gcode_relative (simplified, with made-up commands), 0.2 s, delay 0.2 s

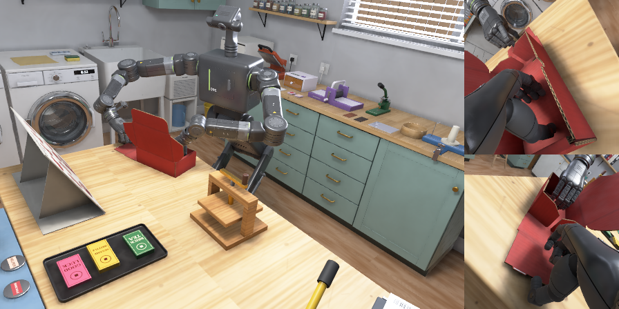R 485 -220 790, 0 20 -98, -1 98 20, 32, tips 16 13 108, 16 77 108, 7 44 74, -10 40 66, -21 39 60. L 468 40 798, 11 0 -99, -2 100 0, 51, tips 15 -13 124, 21 -79 125, 4 -80 125, -13 -81 121, -28 -83 109. Base. Camera 1470 889 1522, -77 -44 -46, -53 84 10

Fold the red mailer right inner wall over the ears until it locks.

T1 G91 G1 X-0.6 Y6.9 Z11.6 A0.0 B0.0 C0.0 S17.6
T1 M100 (thumb) -0.6 1.7 -0.9
T2 G91 G1 X0.0 Y0.0 Z0.0 A0.0 B0.0 C0.0 S57.7
T2 M100 (index) 0.9 -1.7 0.1
